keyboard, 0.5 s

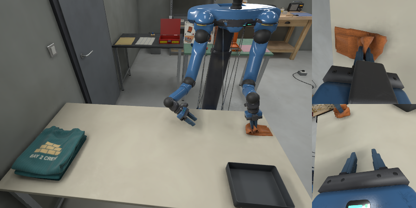R 244 850 873, 78 53 -33, -39 0 -92, 45. L 654 875 838, 24 95 -22, -96 26 10, 10. Base. Camera 907, -2 62 79, 100 3 0

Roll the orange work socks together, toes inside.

L> a3 r15 w1 j3 x5
